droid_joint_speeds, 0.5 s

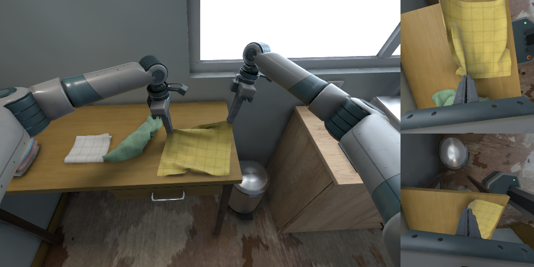R joints 68 26 -63 70 84 -98 -48, 683 -152 932, -20 25 -95, -98 0 20, 2. L joints 77 24 -85 85 80 -85 -35, 663 92 913, 0 -7 -100, -100 8 0, 2. Torso joints 765. Base. Head -3 49. Camera 136 -4 1487, 65 -3 -76, -5 -100 0

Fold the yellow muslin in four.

[0.00, 0.00, 0.00, 0.01, 0.00, -0.01, 0.01, 1.00, 0.00, 0.00, 0.00, 0.01, 0.00, -0.01, 0.01, 0.96, 0.000, 0.000, 0.000, 0.000, 0.00, 0.00]
